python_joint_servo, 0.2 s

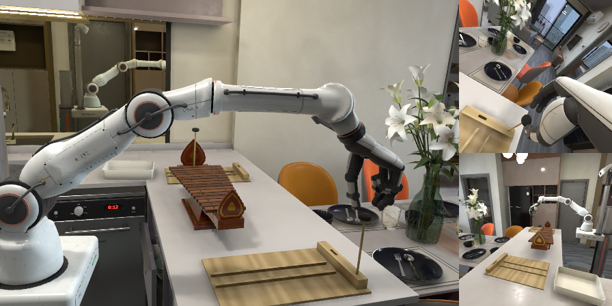R joints 3 48 43 -10 60 -26, 897 2 248, 2 1 -100, 100 9 3, 43, tips 21 35 177, 34 98 178, 9 99 178, -14 57 94, -30 55 84. Torso joints 585. Base. Camera 406 -870 589, 14 96 -24, 99 -13 5
arm.servo_j([0.048, 0.830, 0.747, -0.167, 1.052, -0.458])
arm.gripper.move(0.043)
arm.move_thumb(0.021, 0.035, 0.177)
arm.move_index(0.034, 0.098, 0.178)
arm.move_middle(0.009, 0.099, 0.178)
arm.move_ring(-0.014, 0.057, 0.094)
arm.move_little(-0.030, 0.055, 0.084)
torso.move(0.585)
base.move(0.000, 0.000, 0.000)

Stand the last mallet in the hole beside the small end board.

arm.servo_j([0.045, 0.812, 0.792, -0.163, 1.010, -0.445])
arm.gripper.move(0.042)
arm.move_thumb(0.021, 0.034, 0.177)
arm.move_index(0.034, 0.099, 0.178)
arm.move_ring(-0.014, 0.057, 0.093)
arm.move_little(-0.030, 0.056, 0.084)
